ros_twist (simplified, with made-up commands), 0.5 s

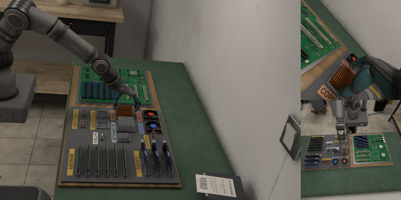R 556 -111 54, 0 0 -100, 100 0 0, 68, tips 13 -1 105, 20 80 105, 5 80 105. Base. Camera 411 -1321 798, 17 85 -49, 98 -12 13

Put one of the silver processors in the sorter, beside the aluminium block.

twist: {linear: {x: 0.000, y: -0.001, z: 0.049}, angular: {x: 0.00, y: 0.00, z: 0.00}}
gripper: {position: 0.068}
thumb: {thumb_x: 0.000, thumb_y: 0.000, thumb_z: 0.000}
index: {index_x: 0.000, index_y: 0.000, index_z: 0.000}
middle: {middle_x: 0.000, middle_y: 0.000, middle_z: 0.000}
cmd_vel: {linear: {x: 0.000, y: 0.000}, angular: {z: 0.000}}
